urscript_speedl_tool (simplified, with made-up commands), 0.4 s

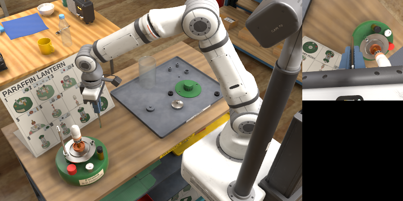R -194 825 818, 1 100 0, -13 0 -99, 7. Base. Camera 1074, 0 69 72, 100 0 0

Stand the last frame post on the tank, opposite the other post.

speedl(in_tool([-0.046, 0.108, 0.024, 0.00, 0.00, 0.00]), a=5)
rq_move(254)
set_base([0.000, 0.000, 0.000])
